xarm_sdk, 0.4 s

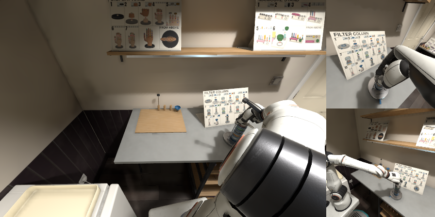R 455 -413 1107, 41 10 -91, 55 -82 16, 10, tips 21 43 176, 22 86 178, 10 64 89, -14 61 80, -31 59 73. Base. Camera 27 141 1553, 81 -14 -57, -17 -99 0
arm.set_servo_cartesian([455.4, -413.3, 1106.8, 170.1, -23.1, 37.5])
arm.set_gripper_position(64)
arm.move_thumb(21.2, 43.1, 175.9)
arm.move_index(22.3, 85.6, 177.7)
arm.move_middle(9.6, 63.8, 88.7)
arm.move_ring(-14.4, 60.9, 79.6)
arm.move_little(-31.1, 59.3, 72.6)
base.move(0.0, 0.0, 0.0)

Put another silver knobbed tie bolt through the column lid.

arm.set_servo_cartesian([456.2, -413.7, 1110.3, 171.3, -22.2, 37.1])
arm.set_gripper_position(0)
arm.move_thumb(21.4, 50.3, 174.5)
arm.move_index(23.1, 78.4, 176.1)
arm.move_middle(9.5, 63.4, 89.0)
arm.move_ring(-14.8, 61.1, 79.3)
arm.move_little(-30.3, 58.8, 73.3)
